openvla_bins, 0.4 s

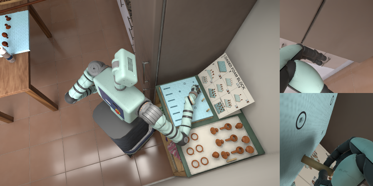R 480 -32 1427, 85 -4 52, -27 -89 37, 1, tips 15 29 90, 15 48 91, 6 37 57. L -326 -79 1727, -5 10 99, -74 66 -11, 81, tips 13 10 103, 18 -89 104, 3 -90 105. Base. Camera 2216, -3 -42 -91

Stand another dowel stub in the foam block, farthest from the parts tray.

128 126 125 128 128 128 0 128 128 128 128 128 128 128 128 126 128 128 128 128 128 128 255 128 128 128 128 128 128 128 128 128 128 128 128
